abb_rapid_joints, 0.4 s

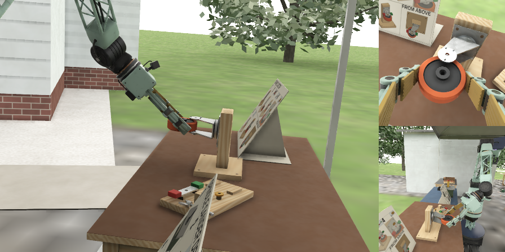R joints -33 43 98 107 -45 125, 907 300 138, 61 -42 -68, -57 -82 0, 98. Torso joints 31. Base. Camera -33 -762 450, 66 72 -22, 74 -66 7
MoveAbsJ [-33.2,42.8,98.4,107.0,-45.4,125.2], vmax, fine, tool0;
g_MoveTo 98.4;
Set_torso [31.0];
Set_base [0.0,0.0,0.0];

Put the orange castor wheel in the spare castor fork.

MoveAbsJ [-31.2,43.2,97.5,105.5,-44.3,124.6], vmax, fine, tool0;
g_MoveTo 88.4;
Set_base [0.0,-0.1,0.0];
